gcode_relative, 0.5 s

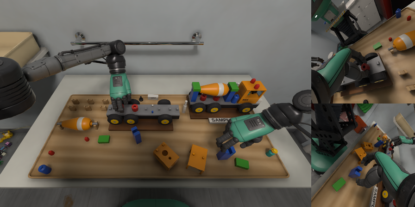R 321 -255 847, -1 -1 -100, -8 100 -1, 54, tips 15 12 124, 24 81 125, 6 81 126, -10 40 66, -21 39 59. L 502 148 838, 0 0 -100, 99 14 0, 20, tips 16 -29 124, 24 -64 125, 6 -65 125, -10 -43 56, -22 -42 51. Base. Head 0 43. Camera 136 0 1291, 64 0 -77, 0 -100 0

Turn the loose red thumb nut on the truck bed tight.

T1 G91 G1 X0.0 Y0.0 Z0.0 A0.0 B0.0 C0.0 S53.9
T2 G91 G1 X-1.6 Y0.7 Z-0.1 A-0.7 B0.6 C-25.0 S29.8
T2 M100 (thumb) 0.6 9.4 0.6
T2 M100 (index) 0.6 -7.9 0.4
T2 M100 (middle) 0.0 -6.1 0.1
